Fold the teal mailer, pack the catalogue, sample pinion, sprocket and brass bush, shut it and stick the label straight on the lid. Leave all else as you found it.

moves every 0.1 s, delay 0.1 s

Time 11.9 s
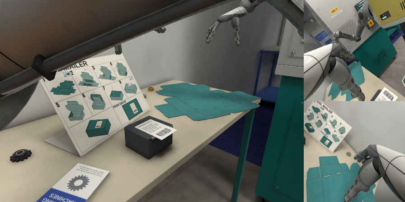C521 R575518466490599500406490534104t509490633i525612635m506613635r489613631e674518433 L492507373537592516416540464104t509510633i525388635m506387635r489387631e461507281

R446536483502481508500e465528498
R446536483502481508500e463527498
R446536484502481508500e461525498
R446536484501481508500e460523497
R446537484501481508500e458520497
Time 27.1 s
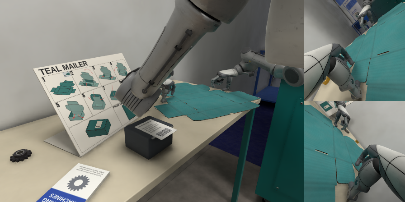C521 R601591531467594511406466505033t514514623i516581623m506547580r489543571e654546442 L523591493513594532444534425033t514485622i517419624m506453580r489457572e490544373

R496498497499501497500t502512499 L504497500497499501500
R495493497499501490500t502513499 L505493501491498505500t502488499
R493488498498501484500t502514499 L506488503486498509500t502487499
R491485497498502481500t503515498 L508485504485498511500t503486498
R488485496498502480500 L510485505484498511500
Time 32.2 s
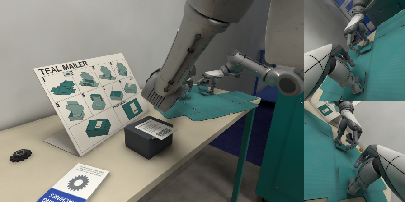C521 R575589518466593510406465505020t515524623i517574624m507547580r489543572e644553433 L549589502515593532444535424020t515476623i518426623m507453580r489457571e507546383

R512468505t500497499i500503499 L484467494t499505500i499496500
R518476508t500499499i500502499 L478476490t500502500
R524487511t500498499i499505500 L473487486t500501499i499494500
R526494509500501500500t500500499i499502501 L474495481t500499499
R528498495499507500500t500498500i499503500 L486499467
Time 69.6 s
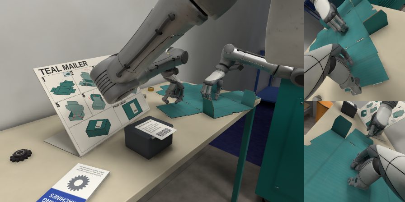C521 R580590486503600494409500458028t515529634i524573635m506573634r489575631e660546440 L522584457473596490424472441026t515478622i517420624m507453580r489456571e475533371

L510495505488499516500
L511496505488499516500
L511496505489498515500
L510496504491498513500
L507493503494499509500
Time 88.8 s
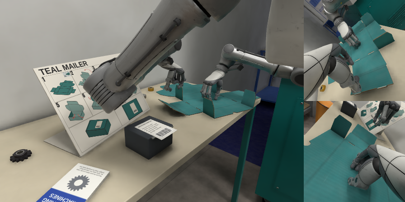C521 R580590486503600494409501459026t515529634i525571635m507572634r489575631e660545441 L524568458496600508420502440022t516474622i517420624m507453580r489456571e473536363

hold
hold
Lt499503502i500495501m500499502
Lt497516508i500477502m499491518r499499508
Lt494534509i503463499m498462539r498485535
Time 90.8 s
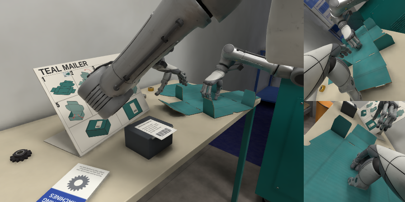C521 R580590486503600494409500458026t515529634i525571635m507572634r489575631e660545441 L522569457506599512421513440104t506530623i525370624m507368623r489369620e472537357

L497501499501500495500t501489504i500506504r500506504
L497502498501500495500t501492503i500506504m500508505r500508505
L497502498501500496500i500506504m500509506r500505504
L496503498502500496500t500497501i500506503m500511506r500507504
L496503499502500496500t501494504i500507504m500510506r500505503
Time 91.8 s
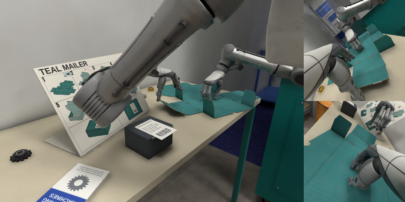C521 R580590486503600494409501458026t515529634i525571635m507572634r489575631e660545441 L520572456520596517423527442104t508513632i524391636m506391635r489391631e471539350

L498509499501500497500t501491502m500505500r500505500
L499512499501500498500t502489501i500507500m500505500r500504500
L499516500t502489500i501508500m500506500r500505500
L500520500500500499500t502489500i501510500m500509500r500509500
L501522500t502490500i500510500m500505500r500505500
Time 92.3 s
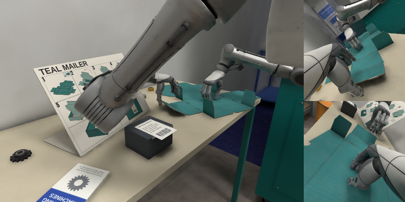C521 R580590486503600494409501458026t515529634i525571635m507572634r489575631e660545441 L519578455524595519424531442081t511499634i525402636m506402635r489402631e473541348

L501516500t501495500i500503500m500505500r500505500
L501507500t501496500i500503500m500504500r500503500
Lt500496500i500502500m500502500
Lt500488500i499508500m500503500
Lt500499500i500501500m500501500
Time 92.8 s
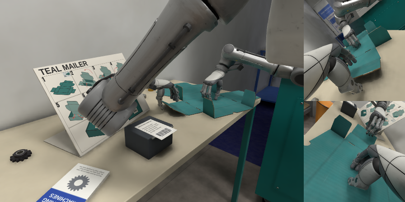C521 R580590486503600494409501458026t515529634i525571635m507572634r489575631e660545441 L519583455525595519424531442064t512489634i525410636m506409635r489409631e475543347

Lt500501500i500499500
L500500501
hold
hold
L505505502t500499500m500501500e507506503
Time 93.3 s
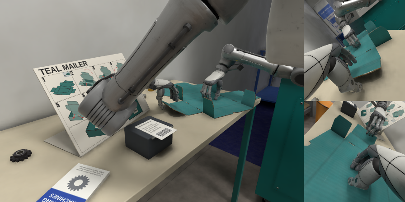C521 R580590486503600494409501458026t515529634i525571635m507572634r489575631e660545441 L519583455525595519424531442062t512488634i525410636m506410635r489409631e475543348

L511509505t501496500i500504500m500504500r500504500
L521507509i500502500m500501500r500506500
L528500513t501489499i500506499m500503499r500504500
L530493514t500499500i500501500m500501500
L529487514t500494500i500504500m500503500r499503500
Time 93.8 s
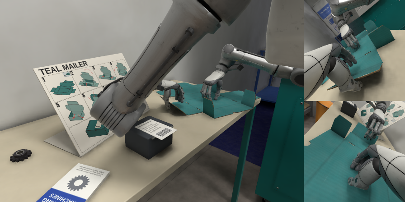C521 R580590486503600494409501458026t515529634i525571635m507572634r489575631e660545441 L528585459525595518424531442052t513482634i525415635m506413635r489414631e480546351

L526481511t499504500i500499500m500501500r499499500
L522475510i500499500
L523474510t500501500m500499500r500498500
L525476512t501496500
L528480513t501493501
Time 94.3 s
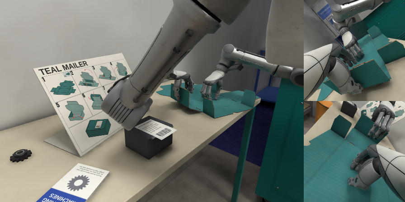C521 R580590486503600494409501458026t515529634i525571635m507572634r489575631e660545441 L540574465524595519424531442062t512492634i525414636m506414635r488413631e484546360

L528484513t501491501
L519492509t502489500
Lt502489500
L502503500t502488500
Lt502488500
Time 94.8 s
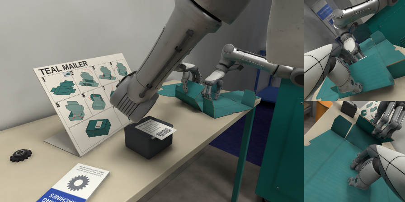C521 R580590486503600494409501458026t515529634i525571635m507572634r489575631e659545441 L548568469524595518424530442059t512489634i525414636m506413635r488413631e488545367

Lt502488500
hold
Lt502490499
L502505501
hold
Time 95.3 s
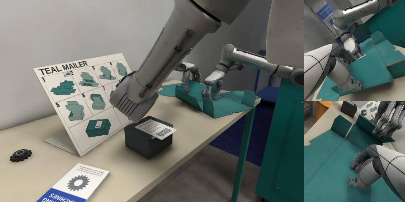C521 R580590486503600495409501458026t515529634i525571635m507572634r489575631e659545441 L548568469523595518424530442053t513483634i525414636m506413635r488413631e488545367

Lt501494500
Lt501496500
hold
L490507495t500497500
L471508486t500498500
L457503480
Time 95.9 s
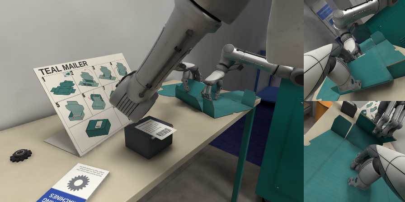C521 R580590486503600494409501458026t515529634i525571635m507572634r489575631e659545441 L547568468524596518424530442051t513481634i525414636m506413635r488413631e487545367

L452493478t500501500e473492471
L465479482
L485466490500500501500t500502500i500501500m500501500r500501500
L508468493502502505500t500502500
L523481490505503511500m501500500
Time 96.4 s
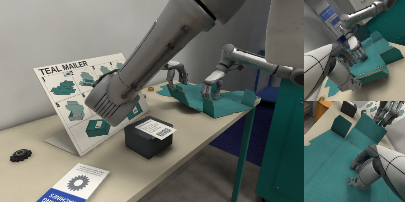C521 R580590486503600494409501459026t515529634i525571635m507572634r489575631e660545441 L530561460524595519424531442051t513481634i525414636m506414635r488413631e475541356

L532494485507504515500t500499500r500502500
L534500484508504516500t500501500r500501500
L533504483508504516500t500500501r500502500
L532505483508504516500t500495500i500504500m499502500r500503500
R503496501 L532505483508504516500t500499500i500502500r500502500
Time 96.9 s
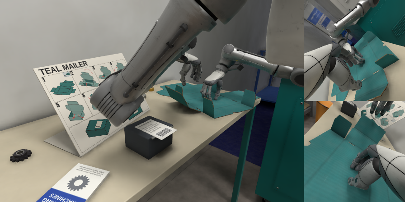C521 R580590486503600494409501458026t515529634i525571635m507572634r489575631e660545441 L543557453502595530415518450052t513482634i525415636m507414635r488415632e479543358

R506476506499499501500 L532506483508504516500t500499500i500501500m500501500r500502500
R509457512500499501500 L531515487506504514500t500492499i500505499m500502500r500504500
R511449515500499500500t500499500i500501500 L528528491505503510500t500499500i500502500r500502500e526517496
R513454518 L520527495t500498500i500504500m500505500r500503500
R509472514 L509514498501501502500
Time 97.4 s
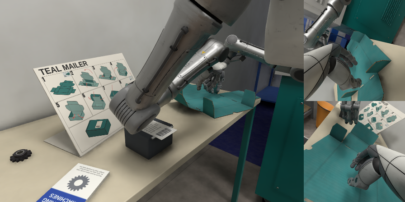C521 R583577490503600494409500457030t515528634i525574636m507574635r489575631e662540446 L558564447481589541410501457041t514476634i525420635m506416635r488420632e490551359

Lt500493499i500504499m500501500
Lt500501500i500501500m500500501
Lt500501500i500499500m500501500
Lm500502500
R499500497 L500499498i500499500
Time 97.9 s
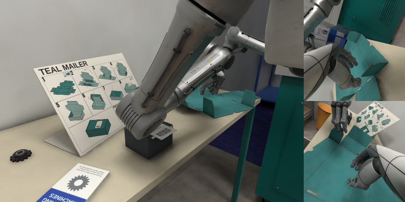C521 R585570494503600493410500457031t515527634i525574636m507574635r489575631e663537449 L560568447480588542410500457039t514476634i525422635m507419636r489421632e492552358

R497504493 L500500497
R499501496 L499500497
R507485511
R515471528499500500500t500498500i500502500m500502500r500502500
R519469538497500498500
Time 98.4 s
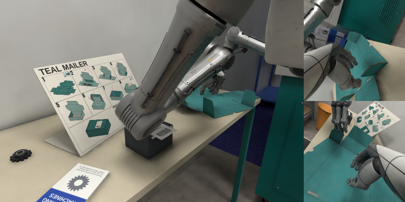C521 R586569495503600494410500457031t515527634i525574636m507574635r489575631e663536450 L560567447480588542409500457040t514477634i525421635m507421635r489421632e492552358

R518476541493500496500i500502500m500502500
R516486543488500494500t499495500i500505500m500505500r500504500e476453537
R512500539486500493500t500498500i500502500m500502500r500502500e465454535
R504519527489500494500t500498500i500502500m500502500e458469523
R497528512494500496500e460486511
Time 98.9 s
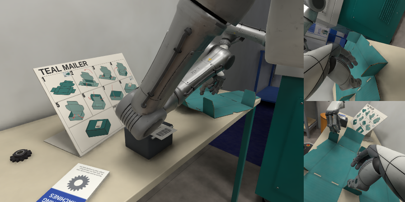C521 R595560515510597478410499457040t514523634i525579636m507579635r488579631e655516466 L560568447480588542410500457040t514477634i525421635m507421635r489421632e492552357

R496519503e476494504
R499505499501500499500
R501500497
hold
hold
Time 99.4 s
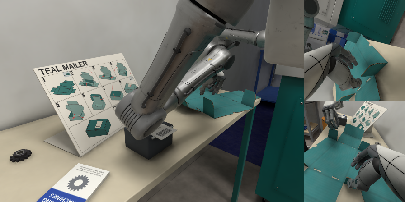C521 R594567519513595472410500457040t514523634i525579636m507579635r488579631e645513469 L560568447480588542409500457040t514477634i525421635m507421635r489421632e492552357

L499500499
R498499498 L498500498
R499498497
hold
L500499498
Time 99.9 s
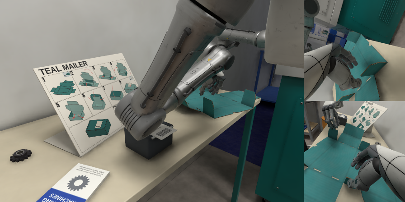C521 R594567519513595472410500457040t514523634i525579636m507579635r488579631e645513468 L560568447480588542409500457040t514477634i525421635m507421635r489421632e492552357

hold
R499500498t500502500i500498500r500499500 Lt500499500m500501500r500502500
R500506498t501504500i500496500m500496500r500496500 L498506499t501496500i500504500m500504500r500504500
R501515498t500505499i500497499m500499500r500494500 L497515498t500497500i500501500m500501500r500505500
R501522498t500501500i500498500r500499500 L498522498t500501500r500501500
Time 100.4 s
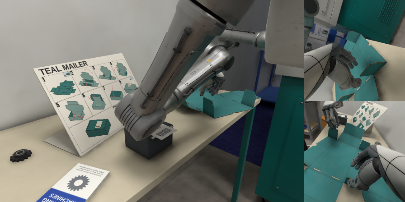C521 R594569519513595472410500457035t514525634i525576636m507577635r488577631e645514468 L560569446480588542410500457036t514475634i525423635m506423635r489423632e492552357

R500524498t500502500i500496500m500498500r500498500 L500525499t500499500i500502500m500503500r500503500
R499517498t500503500m500496500r500498500 L500518499t501496500i500504500m500505500r500503500
R500506498 Lt501496500
Rt500501500m499500500r500498500 L500500498t501496500i500504500m500503500
Rt500506499i499495499m500499500r500495500 Lt500496499r500504500
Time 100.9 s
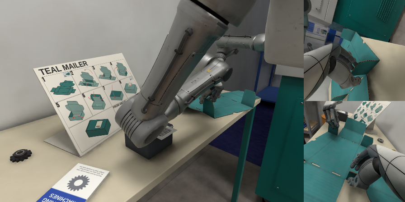C521 R594578519513595472410500457027t515529634i525572635m507574635r489573631e641515468 L560578446480588542410500457029t515472634i525426635m506427635r489428631e493554352

Rt500501500i500497500m500498500r500497500 L500499499t500501500i500500501r500501500
Rt500503500i500496500m500496500r500496500 Lt500499500i500502500m500504500r500504500
Rt500502500m500496500 Lt500498501i500505500m500504500r500502500
Rt500502500m500496500
Rt500502500i500498500m500499500 L500499499t501496500
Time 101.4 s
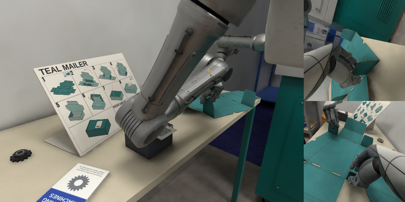C521 R594578519513595472410500457020t516533634i525567635m506570635r489568631e641515468 L560578446480588542410500457022t515469634i525431636m506432635r489432632e493554352

Rt500498500i499500500 Lt500495499i500503499m500502500
Rt500499500i500499500m500500501 Lt500499500i500501500m500501500
Rt500505499i500496499m500498500r500496500 Lt500498500i500502500r500502500
Rt500501501i500498500r500497500 Lt500494498i500504499m500502499r500505500
Rt500503501i500497500m500495500r500496500 Lt500499500i500501500m500502500r500503500
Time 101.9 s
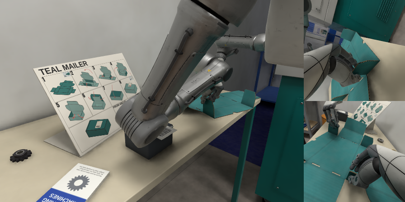C521 R594578519513595472410500457016t516535633i525565635m506568636r489566632e641515468 L560578446480588542410500457015t516465634i525434635m506433635r489433632e493554352

Rt500502501m500495500 L500499499t500497500i500502500m500504500r500503500
Rt500501500i500499500m500499500 Lt500498500i500501500m500501500
R499499498t501508498i500496499m500498499 Lt500502500i500499500
Rt500501500i500501500 Lt500500501i500501500m500501500
Rt501507498i500497499m500497499 Lt500497500i500502500
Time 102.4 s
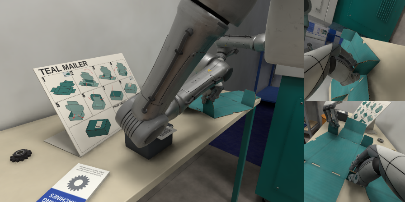C521 R594578519513595472410500457008t517539634i525561635m506564635r489563632e641515468 L560578446480588542410500457010t516462633i525436635m506436635r489437632e493554352

Rt501510497i499495498m500496499 Lt501489497i499506498m500503499
Rt501514495i499493498m500496499 Lt500499500i500500501m500501500
Rt501511496i499494498r500495500 Li500499501r500502500
Rt500510496i499494498m500498499 Lt499505502i500497501m500503501r500505500
Rt500510496i499493497m500497499r500495500 L501499499m500504501r500506500
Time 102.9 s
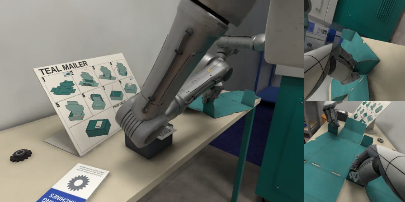C521 R594578519513595472410500457000t518545632i524560634m506561634r489561632e641515468 L560578447480588542410500457006t517460634i525438636m506438635r489438632e493554352

Rt500510496r500497499 Lm500505500r500506500
Rt500510496r500496498 Lt500499500i501500500
Rt500510496i499493498 Lt501492498i500504499m500501499
Rt500511496r500497499 Lt500498500i500501500m500501500
Rt500511496r500498499 Lt500498500i500503500
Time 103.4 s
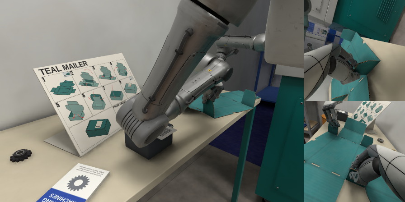C521 R594578519513595472410500457000t518544632i525559634m506560634r488559631e641515468 L560578447480588542410500457003t517459634i525439635m506442635r489445632e493555352

Rt500511496 Lt500501500i500503500m500501500
Rt500511496 Li500504500
Rt500511496 L499500499i500505500
Rt500511496i499493497 Lt500499500
Rt500511496 Lt501492498i499502499m500502499r500503500
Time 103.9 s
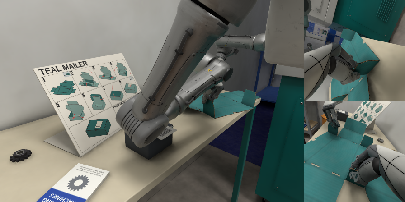C521 R594578519513595472410500457000t518544632i525559634m506560634r488559631e641515468 L560578447480588542409500457002t517461634i525443636m506443635r489445632e493555352

Rt500511496 Lt502485495i499504497m500504498
Rt500511496 Lt502481493i498507496m500505497
Rt500511496 Lt501484494
Rt500511496 Lt501485495i498509497m499506498
Rt500511496 Lt501486495m499506498
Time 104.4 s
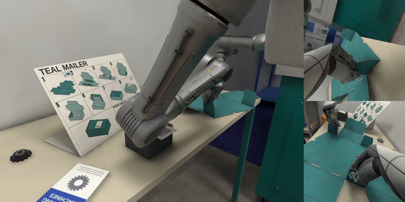C521 R594578519513595472410500457000t518544633i525559634m506560634r488559631e641515468 L560578447480588542409500457000t517457634i524442635m507443635r489448632e493555352

Rt500511496 Lt501486495
Rt500511496 Lt501485495m500506497
Rt500511496 Lt501485495
Rt500511496m500497499 Lt501485495
Rt500511496 Lt501485494i499508496
R500497498t500511496 L500499498t501485494
R500497497t500512496 Lt501485494
Rt500512496 Lt501485495
Rt500512496 Lt501485495i498508497
R501498498t500512496 Lt500485495
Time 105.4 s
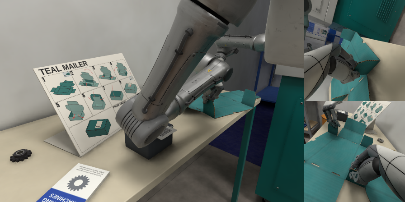C521 R594578518513595472410500457000t518544633i525559634m507559634r488559631e641515468 L560578446480588542409500457000t517457634i525443635m507443635r489448632e493555352

Rt500512496i498492498 L500499499t500485494
R500499498t501519492i498488496m499495498 Lt501478491i498512495m499509496
R500500498t503530484i497481491m499491495r500495498 L501501499t503467483i497518491m499512493
R499501498t503532483i497480490 L501502499t504465482i496519491m499513493
R499501498t503532483m500490495 L501503499500499500500t504465482i497520491m499514493
R500502497503500501500t503532483i498480490 L500503501498499499500t503466482i498520491
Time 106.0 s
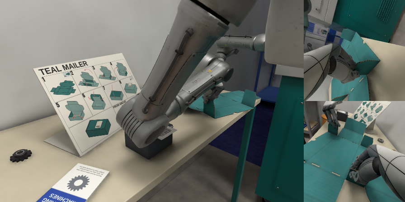C521 R594578518513595472410500457000t518545633i523558635m506559634r488559631e641515468 L560578447480588543409500458000t517456634i522443634m508443635r489448632e494555352

R503501493509500504500t503532483i500479490 L497502504491499496500t503465482i494518491
R506500488515500507500t502532483 L494501509484500493500t504465481m496513493
R509500485517500508500t502532483i497480490 L493501513482500492500t504465482
R508500485518500509500t502532483 L492501513481500492500t504465481i493516491
R506501485518500509500t502531483 L492502513481500491500t504465482i493516492m496514493
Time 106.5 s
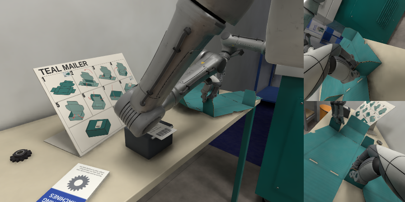C521 R596578515506599489410501457000t518546633i522559635m507558634r488558631e657525460 L560577449487595527410500457000t517457634i528445635m510444635r489448632e491550361

R506503485517500509500t502531483 L491504513481500491500t504465482
R507504485517500509500t502531483 L491505512481500491500t505465482
R507506485518500509500t502531483i498479489 L492506513481500491500t505466482i498519491m496515492
R507507485518500509500t502531483 L492508513482500491500t505466482i499519490
R507509485516500508500t501531484i498479490m499490495 L493509513484499493500t504466482
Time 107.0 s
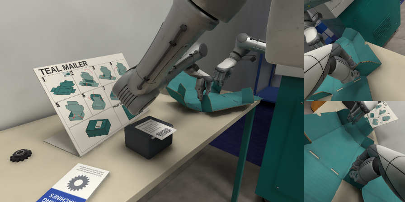C521 R598578510491597521410501457000t518546632i523559635m507558634r488558631e676535445 L557577455502600496410500457000t517456634i522444635m507443635r489448632e488542374

R507511485512500506500t501531483i495480490 L492511512488499495500t504466482i497518491m504514493
R507513485507499504500t501531483 L493513512493499497500t504466482r500499500
R506515486504499502500t501531484i497479490r501497499 L493516511t503466482i495517491m504515491
R506518487503500501500t501531483i495480490 L493519510t503467483m502516491
R505520488t501531484m499491496r500498500 L493521509t503467483m502517490
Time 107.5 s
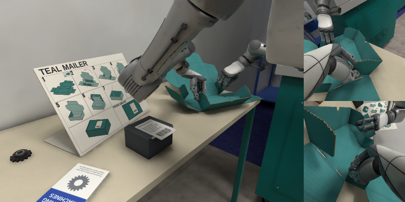C521 R601580504481590539410500457000t518546632i527559635m506558634r488557631e686542432 L554580461511597478410500457000t518455633i529444635m504442636r489448631e491537383

R505522489501500500500t504532483i496480490r500496498 L494522507t504465481i491516492m503514493
R504522492501500500500t504531483i498479490 L495523505t504465481
R504520494501500501500t503531483r500495498 L497521502t504465481
Rt503531484r500497499 L498515499t504466482i490517492m503515492
R501507500t503530484 Lt504467482m502516491
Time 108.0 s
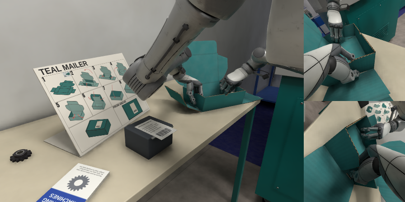C521 R603588500479588543410500457000t518547632i522560635m505558634r489557630e688545424 L552587465511597478410500456000t518455633i531443634m503441637r488448631e494537386

R500504501500500499500t503530484 Lt504467483
Rt503530484i499477489 Lt504467482i491519491
Rt502530484 Lt504467482
Rt502530484 Lt504467482
Rt502530484i496478490 Lt504467483i496520490m503515492
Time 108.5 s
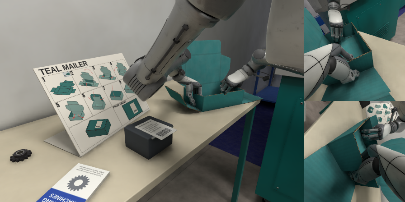C521 R603589499479588544410500456000t518547632i525560635m505558634r489557630e688546423 L551589465511597478410500456000t518455633i525442635m503441637r488448631e494537386

Rt502530484 Lt504467483i497521490
R500505499503501501500t502530484 Lt504467483
R501506498509502504500t502530484 Lt504468483i496520490m500516491
R501508497514502506500t502530484 Lt504468483
R501509497516502506500t502530484i496479490 Lt504468483m498517491
